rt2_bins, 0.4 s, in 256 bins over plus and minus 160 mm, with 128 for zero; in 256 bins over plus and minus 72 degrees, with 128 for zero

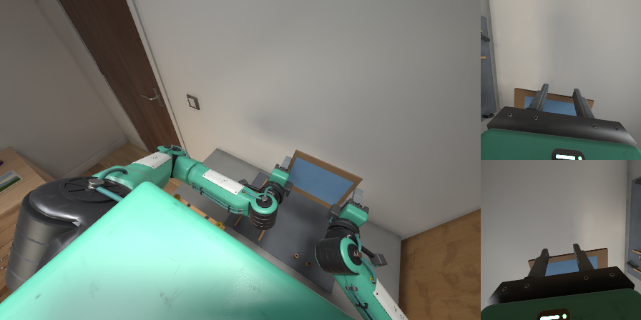R 511 -116 455, 97 -8 -21, -21 3 -98, 50. L 513 103 462, 98 7 -21, 21 -3 98, 50. Base. Head 32 50. Camera 122 37 934, 54 34 -77, 53 -85 0

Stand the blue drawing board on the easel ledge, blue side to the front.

0 128 128 128 128 128 128 139 128 128 128 128 128 128 139 81 187 128 128 128
